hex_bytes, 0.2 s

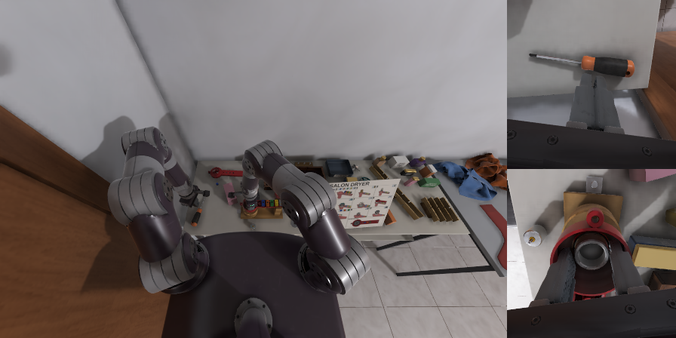R -16 866 354, 0 100 1, -26 -1 97, 42. L -296 835 346, 0 100 0, -26 0 -97, 4. Base. Head 0 56. Camera 1732, 0 83 56, 100 0 0

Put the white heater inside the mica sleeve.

7FF8037AB8008008006F3800800800800800800ED3800800800800800
